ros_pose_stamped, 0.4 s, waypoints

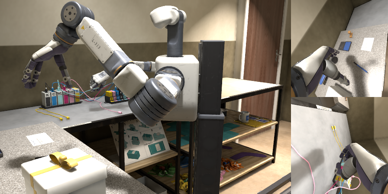R 552 -404 114, 48 -23 -84, 51 86 5, 9, tips 18 30 106, 18 65 107, 7 43 74, -10 40 66, -21 39 60. L 420 460 315, 0 0 -100, -100 0 0, 96, tips 15 12 123, 21 -106 124, 4 -106 125, -13 -107 122, -28 -104 102. Base. Camera 38 1239 458, 11 -97 -22, -99 -12 0
right_pose: {position: {x: 0.5520, y: -0.4044, z: 0.1141}, orientation: {x: 0.260, y: 0.924, z: -0.049, w: 0.274}}
right_gripper: {position: 0.0091}
right_thumb: {thumb_x: 0.0176, thumb_y: 0.0298, thumb_z: 0.1062}
right_index: {index_x: 0.0176, index_y: 0.0647, index_z: 0.1074}
right_middle: {middle_x: 0.0066, middle_y: 0.0431, middle_z: 0.0738}
right_ring: {ring_x: -0.0097, ring_y: 0.0401, ring_z: 0.0659}
right_little: {little_x: -0.0214, little_y: 0.0388, little_z: 0.0597}
left_pose: {position: {x: 0.4201, y: 0.4603, z: 0.3148}, orientation: {x: 0.708, y: -0.707, z: 0.000, w: 0.000}}
left_gripper: {position: 0.0960}
left_thumb: {thumb_x: 0.0151, thumb_y: 0.0120, thumb_z: 0.1231}
left_index: {index_x: 0.0211, index_y: -0.1057, index_z: 0.1242}
left_middle: {middle_x: 0.0040, middle_y: -0.1062, middle_z: 0.1253}
left_ring: {ring_x: -0.0125, ring_y: -0.1069, ring_z: 0.1216}
left_little: {little_x: -0.0281, little_y: -0.1044, little_z: 0.1022}
base: {forward: 0.0000, left: 0.0000, turn_left: 0.000}

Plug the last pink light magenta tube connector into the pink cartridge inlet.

right_pose: {position: {x: 0.4561, y: -0.3539, z: 0.0859}, orientation: {x: 0.292, y: 0.955, z: -0.002, w: 0.053}}
right_gripper: {position: 0.0092}
right_thumb: {thumb_x: 0.0177, thumb_y: 0.0293, thumb_z: 0.1066}
right_index: {index_x: 0.0179, index_y: 0.0651, index_z: 0.1075}
right_middle: {middle_x: 0.0066, middle_y: 0.0432, middle_z: 0.0740}
right_ring: {ring_x: -0.0098, ring_y: 0.0401, ring_z: 0.0657}
right_little: {little_x: -0.0210, little_y: 0.0390, little_z: 0.0590}
left_pose: {position: {x: 0.4205, y: 0.4602, z: 0.3147}, orientation: {x: 0.708, y: -0.707, z: 0.000, w: 0.000}}
